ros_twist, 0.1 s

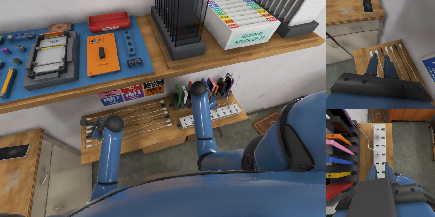R 435 -408 151, -2 -56 -83, -98 -14 13, 26. L 458 250 154, 32 65 -69, 90 -44 -1, 21. Base. Camera 95 -19 839, 50 -14 -86, -27 -96 0

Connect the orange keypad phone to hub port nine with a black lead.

right_twist: {linear: {x: -0.033, y: 0.138, z: 0.068}, angular: {x: -0.27, y: 0.73, z: 1.35}}
right_gripper: {position: 0.026}
left_twist: {linear: {x: 0.026, y: 0.046, z: -0.039}, angular: {x: 0.15, y: -0.04, z: 0.22}}
left_gripper: {position: 0.021}
cmd_vel: {linear: {x: 0.000, y: 0.000}, angular: {z: 0.00}}
